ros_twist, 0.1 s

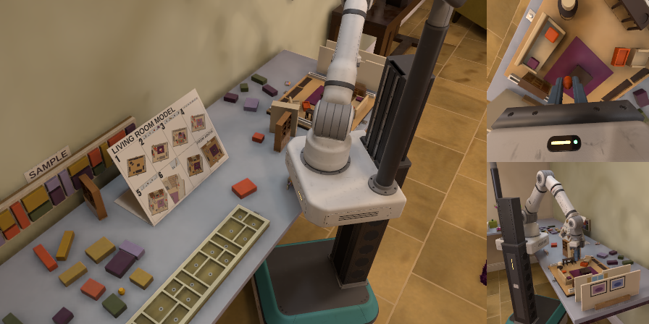R -186 -511 122, 0 0 -100, 100 1 0, 17. Base. Camera 519 977 1102, -14 -72 -68, -99 17 1

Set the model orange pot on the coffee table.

twist: {linear: {x: 0.000, y: 0.000, z: 0.000}, angular: {x: 0.00, y: 0.00, z: 0.00}}
gripper: {position: 0.014}
cmd_vel: {linear: {x: 0.131, y: 0.000}, angular: {z: 0.00}}
